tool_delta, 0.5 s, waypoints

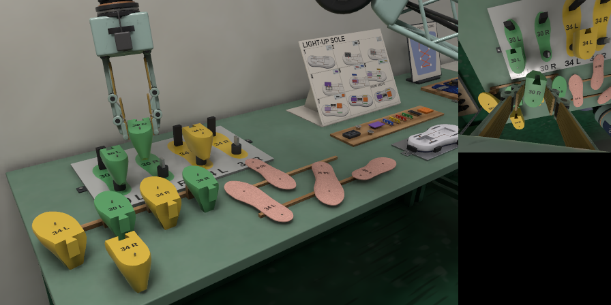R -204 376 882, 12 98 -18, 97 -8 24, 52. Camera 570, 0 45 89, 100 0 0

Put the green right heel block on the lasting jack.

R592538507498499460490
